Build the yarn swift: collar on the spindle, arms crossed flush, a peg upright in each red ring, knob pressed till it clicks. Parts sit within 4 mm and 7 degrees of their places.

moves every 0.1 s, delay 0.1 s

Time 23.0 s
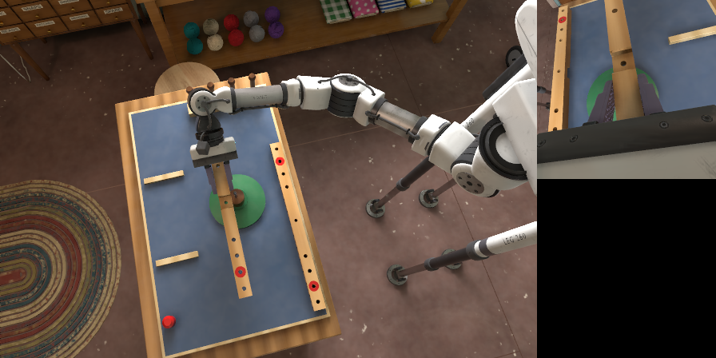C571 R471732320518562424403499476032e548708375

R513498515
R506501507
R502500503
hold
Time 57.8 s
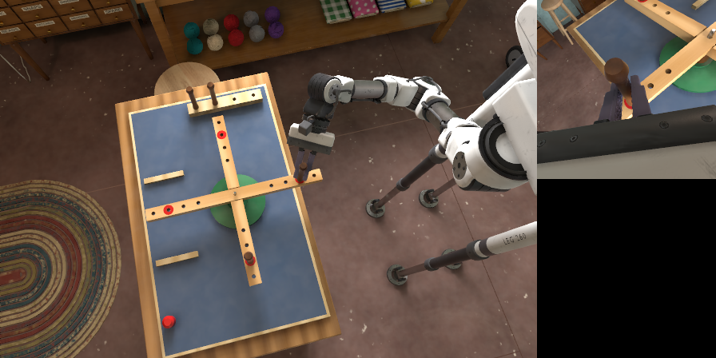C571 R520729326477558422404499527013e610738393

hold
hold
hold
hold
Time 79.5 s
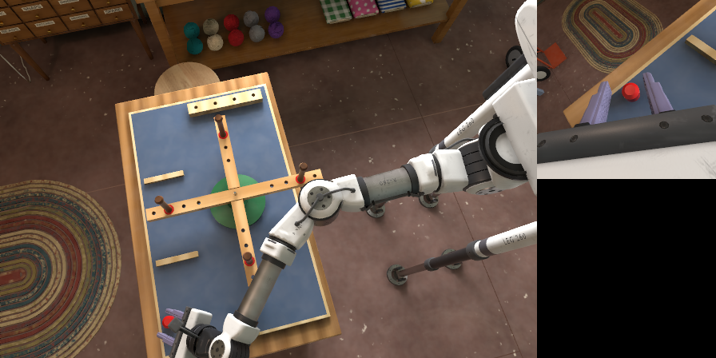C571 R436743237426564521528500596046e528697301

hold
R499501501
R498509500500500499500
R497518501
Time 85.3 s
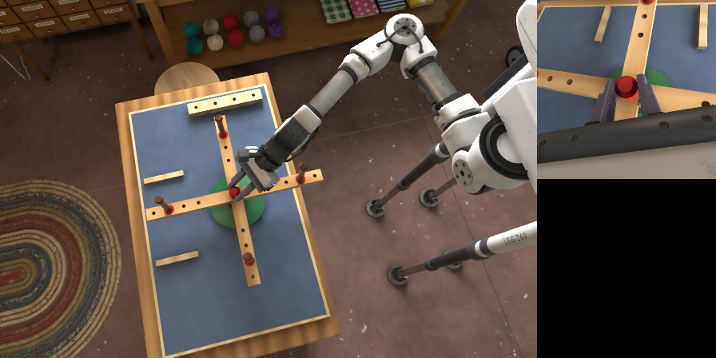C571 R475736317436564457444499583029e580687402

hold
hold
R500508500
R500511500e498503499
R500513500e498504499
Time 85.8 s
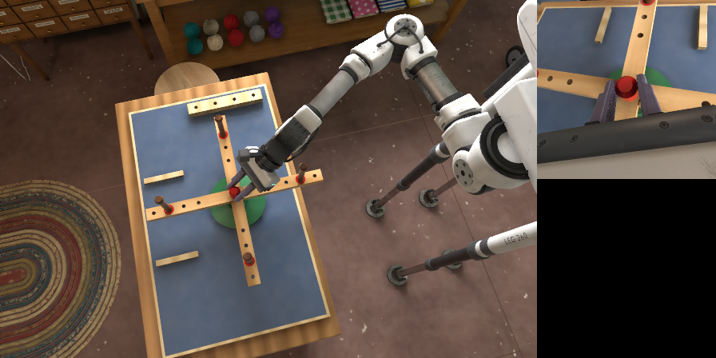C571 R475736317436563457444499583029e580688402

R500516500e499504500
R500517500e499504500
R500518500e496505498
Re497503499
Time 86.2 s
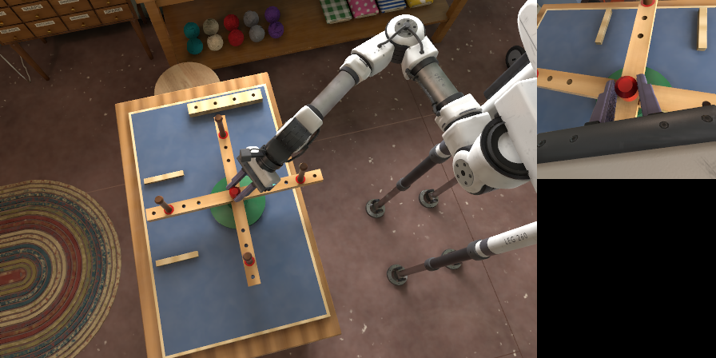C571 R475736317435562456444499583029e581688402

R500517500
R500512500
R500507500
R500503500
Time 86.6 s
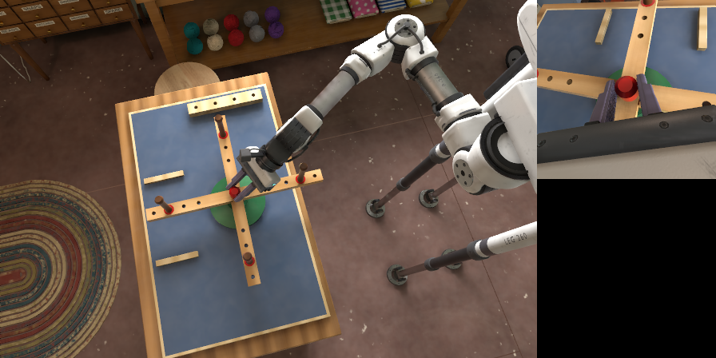C571 R475736317436563457444499583029e581688402

R500500500
R500499500
hold
R500498500
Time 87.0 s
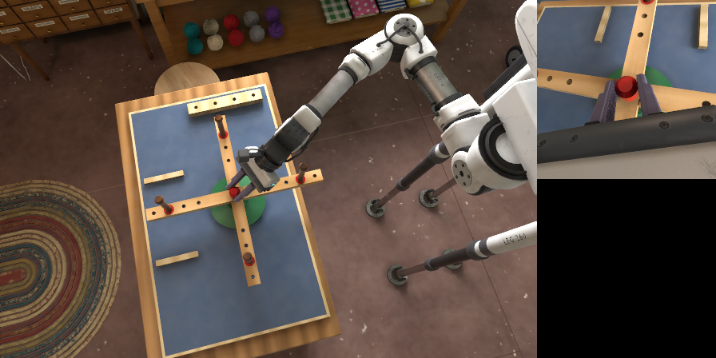C571 R475736317436564457444500583029e580687402

hold
hold
R500500500
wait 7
R500500500500500500517
hold
hold
hold
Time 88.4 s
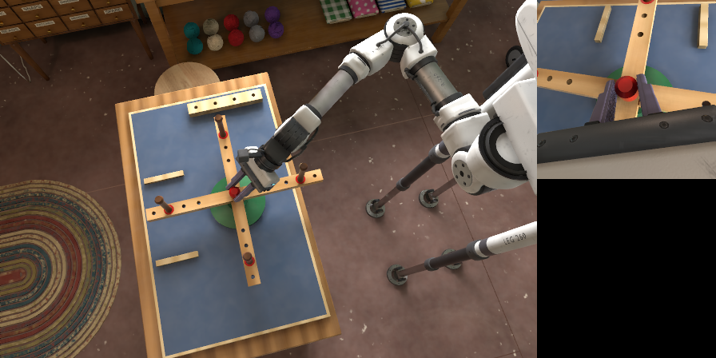C571 R475736317437564457444500583030e580687402

hold
hold
R501498501
R504489503
R508477505500500500534
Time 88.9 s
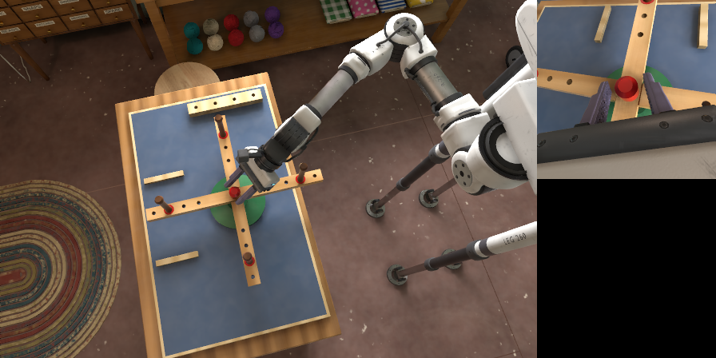C571 R475736317437564457444500583046e580686402

R512464508
R516455511
R518451512
R518451512
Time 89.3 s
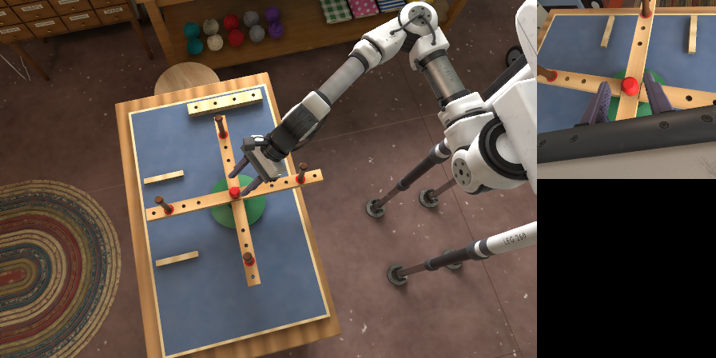C571 R480722320437564457444500583053e587678404

R516454511
R514459509
R510470507
R507481505
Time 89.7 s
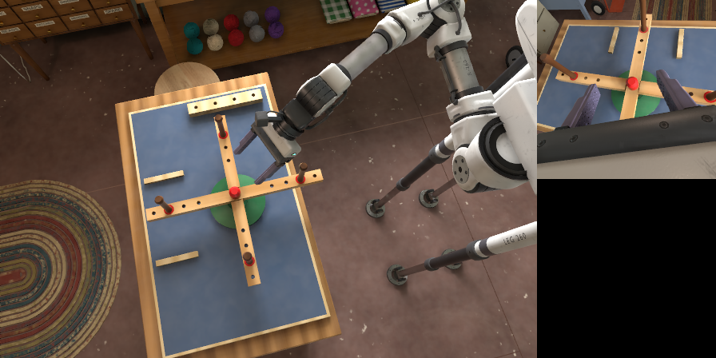C571 R487703325437564457444500583080e596669405

R503491503
hold
hold
hold
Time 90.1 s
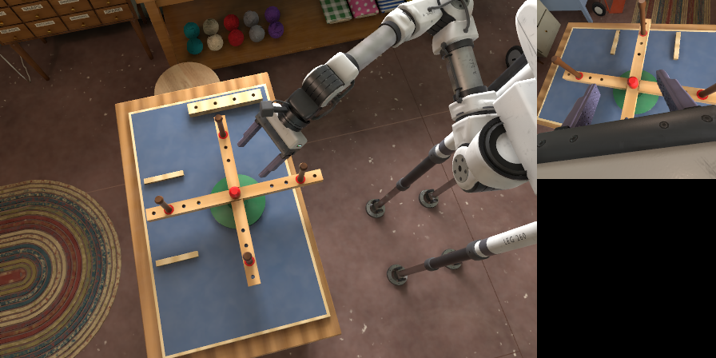C571 R489698326437564457444500583080e599667406

hold
hold
hold
hold
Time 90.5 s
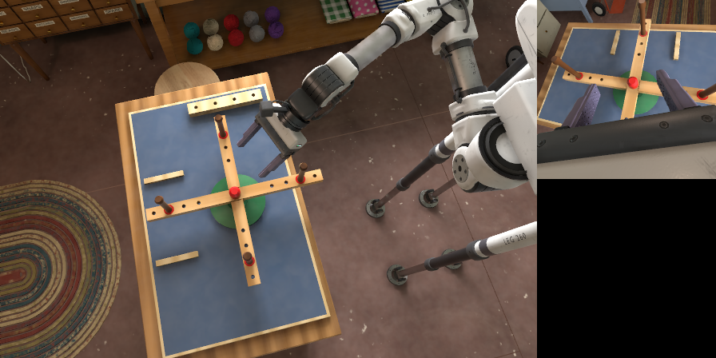C571 R489698326437564457444500583080e599667406

hold
hold
hold
hold
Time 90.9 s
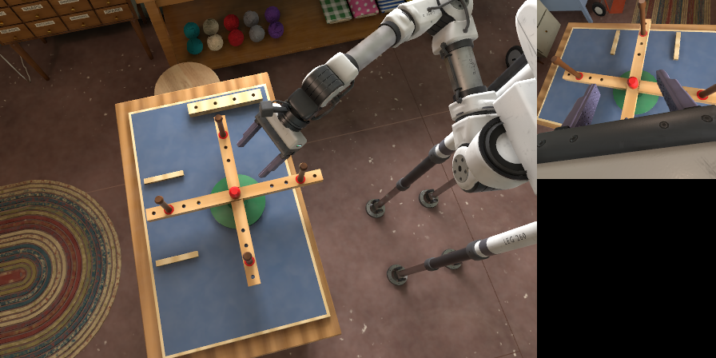C571 R489698326437564457444500583080e599667406

done
